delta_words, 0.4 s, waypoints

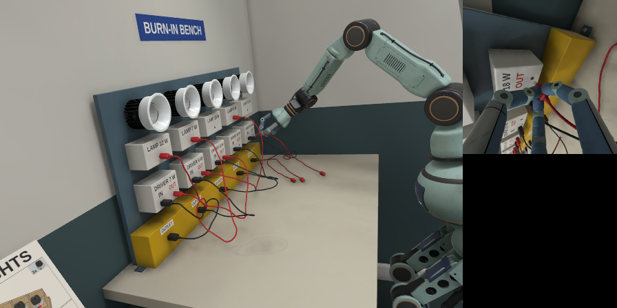R 96 337 1506, -83 55 11, 44 77 -47, 5, tips 0 -7 144, 12 5 145, -11 4 145. Base. Camera 1298, -3 27 96, 99 13 0

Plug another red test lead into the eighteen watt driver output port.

R left 11 away 4 tipaway 0 open 11t500504498i467490475m534491474 B500500500
